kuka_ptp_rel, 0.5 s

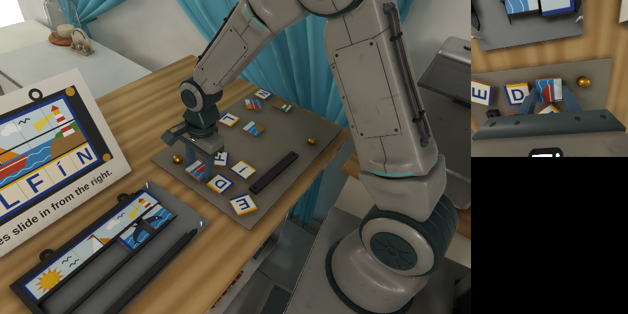R joints 13 31 3 117 -3 32 -87, 498 -83 31, 0 0 -100, 98 -19 0, 49. Torso joints 473. Camera 189 395 626, 29 -66 -70, -87 -48 9

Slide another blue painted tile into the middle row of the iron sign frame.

PTP_REL {A1 4.65, A2 3.37, A3 0.37, A4 -12.40, A5 0.05, A6 9.06, A7 -4.79}
GRIP(40.9)
